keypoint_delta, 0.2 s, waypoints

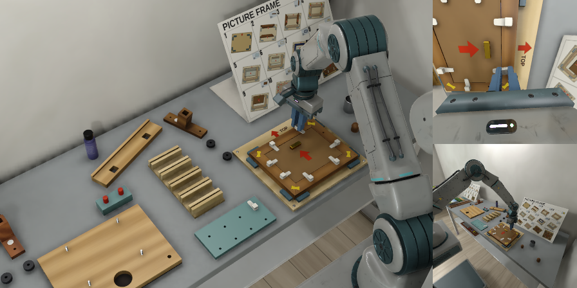R 229 1158 1156, -1 100 1, -68 -1 74, 11. Base. Camera 1224, 0 73 68, 100 0 0

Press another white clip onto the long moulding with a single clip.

R505503510492499506510500492 B499500500
